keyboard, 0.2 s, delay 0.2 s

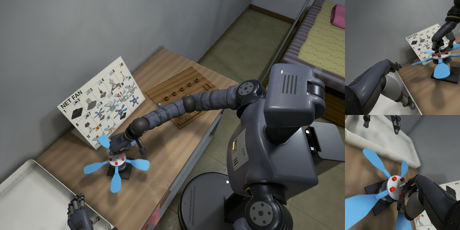R -206 963 438, -7 99 10, -93 -3 -37, 2, tips 18 34 106, 19 57 108, 7 45 63, -10 42 56, -22 42 51. L -292 937 182, -10 82 56, 60 50 -62, 96, tips 15 12 123, 21 -106 124, 4 -106 125, -12 -107 122, -28 -104 102. Base. Camera 1088, 4 82 57, 100 -5 0

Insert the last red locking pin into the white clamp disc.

R> z3 thumb 0 -4 1 index 0 4 1
